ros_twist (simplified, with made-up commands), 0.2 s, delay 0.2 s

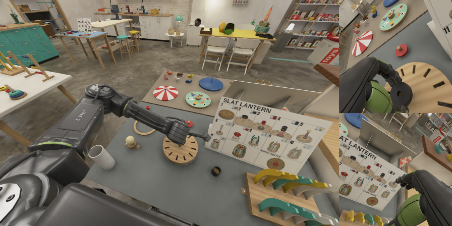R 351 -342 1196, 1 0 -100, 97 -25 1, 96, tips 15 -12 123, 21 106 124, 4 106 125, -13 107 122, -28 104 102. L 421 58 896, -1 1 -100, -100 -10 1, 42, tips 14 -8 124, 24 -66 126, 6 -65 125, -10 -43 56, -22 -42 51. Base. Head 17 46. Camera 99 22 1411, 67 21 -72, 30 -96 0

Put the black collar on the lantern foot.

right_twist: {linear: {x: 0.000, y: 0.000, z: 0.000}, angular: {x: 0.00, y: 0.00, z: 0.00}}
right_gripper: {position: 0.096}
right_thumb: {thumb_x: 0.000, thumb_y: 0.000, thumb_z: 0.000}
right_index: {index_x: 0.000, index_y: 0.000, index_z: 0.000}
right_middle: {middle_x: 0.000, middle_y: 0.000, middle_z: 0.000}
right_ring: {ring_x: 0.000, ring_y: 0.000, ring_z: 0.000}
right_little: {little_x: 0.000, little_y: 0.000, little_z: 0.000}
left_twist: {linear: {x: 0.002, y: 0.001, z: -0.024}, angular: {x: 0.00, y: 0.00, z: 0.00}}
left_gripper: {position: 0.027}
left_thumb: {thumb_x: 0.000, thumb_y: 0.000, thumb_z: 0.000}
left_index: {index_x: 0.000, index_y: 0.000, index_z: 0.000}
left_middle: {middle_x: 0.000, middle_y: 0.000, middle_z: 0.000}
left_ring: {ring_x: 0.000, ring_y: 0.000, ring_z: 0.000}
left_little: {little_x: 0.000, little_y: 0.000, little_z: 0.000}
cmd_vel: {linear: {x: 0.000, y: 0.000}, angular: {z: 0.00}}
head: {pan: 0.00, tilt: 0.00}
